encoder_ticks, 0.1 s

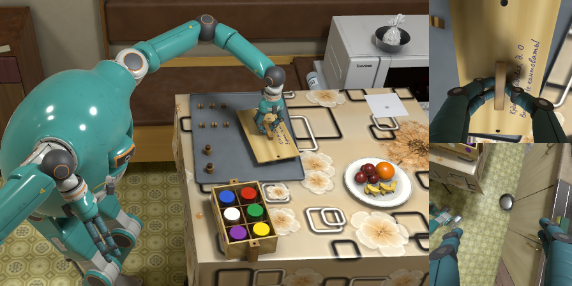R joints -19 89 92 138 113 -106 94, 286 -377 1083, 39 -1 -92, 62 -73 28, 126, tips 0 -75 146, 12 74 147, -12 74 147. L joints 85 87 -72 89 -85 75 55, 515 434 814, 0 0 -100, 84 54 0, 12, tips 0 14 145, 12 -15 146, -12 -15 146. Torso joints 408. Base. Camera 770 -1122 2241, -20 69 -70, 95 31 3
1836,3057,3090,3613,3332,846,3119,126,0,-75,146,12,74,147,-12,74,147,3012,3033,1225,3061,1085,2900,2675,12,0,14,145,12,-15,146,-12,-15,146,408,0,0,2048

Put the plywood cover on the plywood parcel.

1836,3056,3089,3613,3332,846,3119,126,0,-75,146,12,74,147,-12,74,147,3039,3050,1242,3074,1098,2942,2665,1,0,-10,132,12,3,137,-12,6,137,408,0,0,2048
